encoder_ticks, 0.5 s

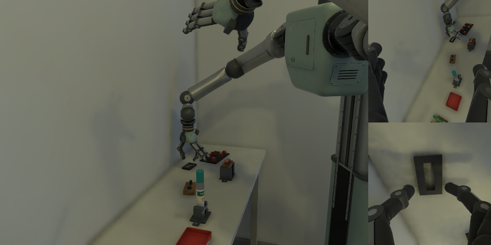R joints 46 58 -72 63 -61 -10 -57, 474 -508 55, 0 1 -100, -84 55 1, 44, tips 0 -32 145, 23 103 129, 0 30 147, -23 103 129. L joints 43 78 -7 123 -59 42 144, 450 204 654, 22 -88 -41, -90 -3 -43, 126, tips 0 76 145, 23 -74 147, 0 -74 147, -23 -74 147. Torso joints 881. Base. Camera 590 1037 636, -6 -97 -25, -100 7 -3
2567,2705,1224,2770,1354,1935,1396,44,0,-32,145,23,103,129,0,30,147,-23,103,129,2534,2935,1973,3445,1377,2526,3691,126,0,76,145,23,-74,147,0,-74,147,-23,-74,147,881,0,0,2048

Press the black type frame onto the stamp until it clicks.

2551,2663,1212,2697,1390,1948,1368,44,0,-32,145,23,103,129,0,30,146,-23,103,129,2533,2935,1974,3445,1378,2526,3691,126,0,76,145,23,-74,147,0,-74,147,-23,-74,147,881,0,0,2048
